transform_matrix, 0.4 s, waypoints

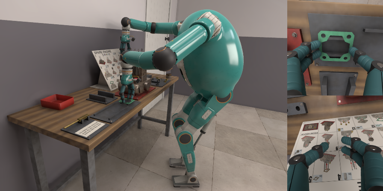R 516 -257 913, 0 0 -100, 46 89 0, 25, tips 0 -22 145, 12 20 147, -12 20 146. L 452 202 712, 0 0 -100, 41 91 0, 57, tips 0 37 146, 12 -36 147, -12 -37 147. Base. Camera 347 1138 1063, 1 -94 -33, -100 -2 4
right matrix: -0.890 0.456 0.003 0.516 0.456 0.890 0.002 -0.257 -0.001 0.003 -1.000 0.913; gripper: 0.025; thumb: 0.000 -0.022 0.145; index: 0.012 0.020 0.147; middle: -0.012 0.020 0.146
left matrix: -0.913 0.407 -0.002 0.452 0.407 0.913 0.000 0.202 0.002 -0.001 -1.000 0.712; gripper: 0.057; thumb: 0.000 0.037 0.146; index: 0.012 -0.036 0.147; middle: -0.012 -0.037 0.147
base: 0.000 0.000 0.000

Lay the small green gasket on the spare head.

right matrix: -0.890 0.456 0.002 0.516 0.456 0.890 0.002 -0.257 -0.001 0.003 -1.000 0.913
left matrix: -0.913 0.407 -0.002 0.452 0.407 0.913 0.001 0.203 0.002 0.000 -1.000 0.711; gripper: 0.035; thumb: 0.000 0.032 0.146; index: 0.012 -0.032 0.147; middle: -0.012 -0.029 0.147
